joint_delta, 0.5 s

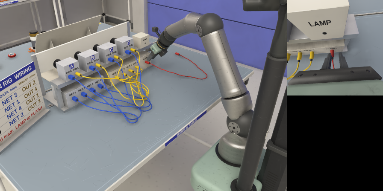R joints 7 28 -20 92 44 33 -53, 678 -191 85, 61 1 -79, 0 -100 0, 23. Torso joints 408. Base. Camera -270 861 752, 58 -60 -54, -73 -68 -2

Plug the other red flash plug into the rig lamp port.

R619555510411523564443500
